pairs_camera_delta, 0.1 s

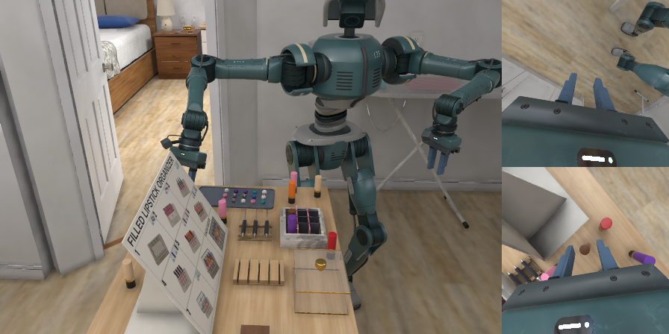R -210 66 1276, -19 98 11, -85 -22 49, 42. L 591 3 1348, 1 89 45, -36 -42 83, 33. Base. Camera 736, -1 -90 -44

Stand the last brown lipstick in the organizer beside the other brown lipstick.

R: position x=+3 y=-12 z=-6 | L: position x=+0 y=+0 z=+0 | base forward=+0 left=+0 turn_left=+0.0
